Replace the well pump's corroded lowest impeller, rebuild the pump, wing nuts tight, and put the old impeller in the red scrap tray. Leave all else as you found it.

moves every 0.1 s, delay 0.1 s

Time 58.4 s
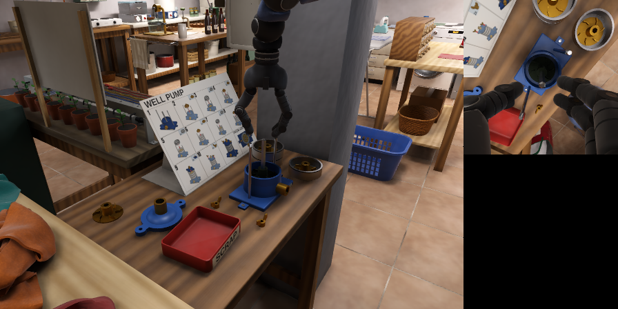C527 R522587462500600501600500491046t500463677i515532678m485532678e629468458

R501537499t500504500i500498500m500498500
R501538499i500499500m500499500
R502538498t500501500i500499500m500499500
R501533499t500508498i500493499m500493499
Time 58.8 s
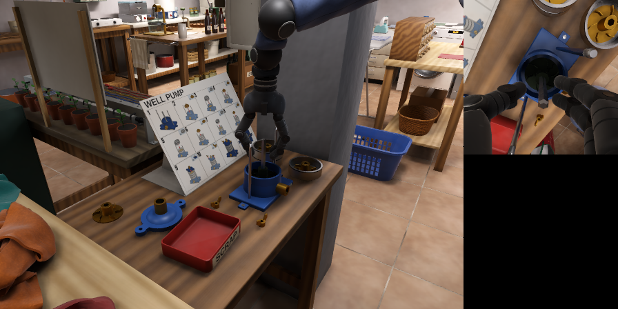C527 R522605461501600500600500490040t500467677i515529678m485529678e625477465

R501527499t500502500i500501500m500501500
R501518499
R501510499
hold
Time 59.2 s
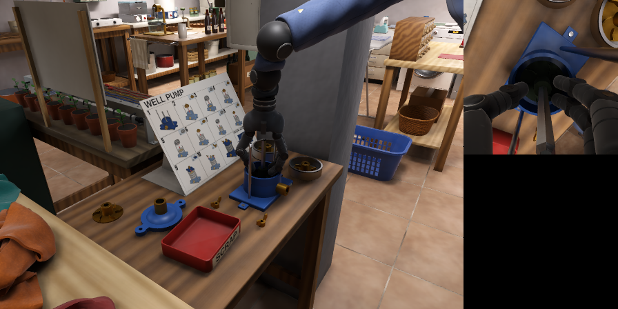C527 R522614461500600500600500490038t500469676i515529678m485529678e623482468

R501499499
Rt500504500i500496500m500497500
Rt500512500i500489500m500489500
Ri500488500
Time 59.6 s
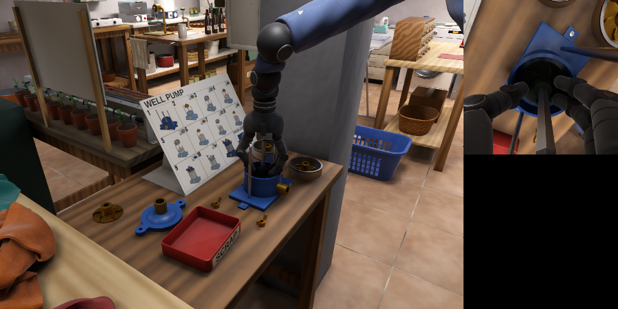C527 R522614461500600500600500490031t500473677i515526678m485526678e623482468

Rt500499500i500488500m500489500
Rt500505498i500497499m500499500
Rt500505498i500497498m500500499
Rt500509498i500495498m500498499
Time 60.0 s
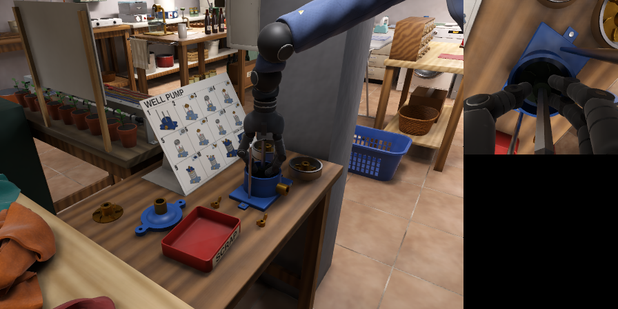C527 R522614462500600500600500490020t500478676i515521678m485519678e623482468

Rt500508498i500494498
Ri500493498m500496499
Rt500507498i500492498m500496499
Ri500491497m500495498
R502497499t500508497i500490497
R501490499t500509497
R501481499t500510496i500489496m500495498
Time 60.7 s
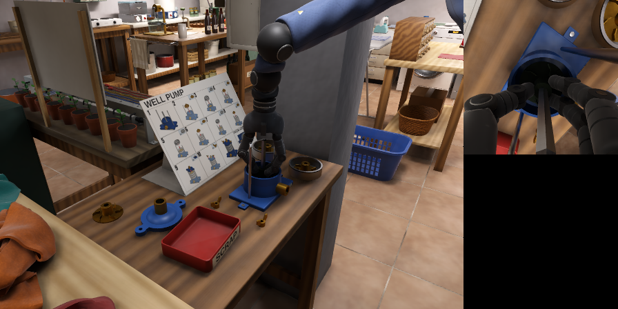C527 R522614461500600500600500490016t500480676i515521678m485517677e623481467

R501467499t500511496m500494498
R501456499t500512496i500488496
R501453499i500487496m500493498
R501454499t500513495i500487495
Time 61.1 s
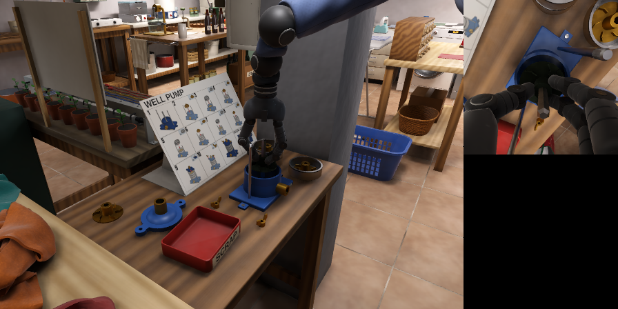C527 R522600461500600500600500491015t500481676i515520678m485517677e627473462

R501455499t500514494i500486495m500493498
R500457499t500515494m500492497
R495464496
R488473492499502500500t500516493i500484494m500491496
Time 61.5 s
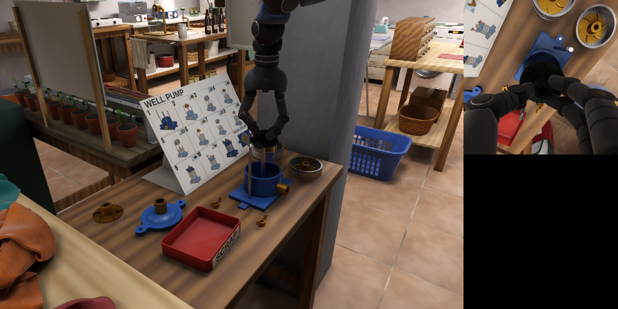C527 R521581461500600500600500490015t500481676i515520678m485517677e630465456

R474481486500504500500
R462487480500506500500
R454492478500507499500t500518492i500483493m500489496
R452495480500507500500
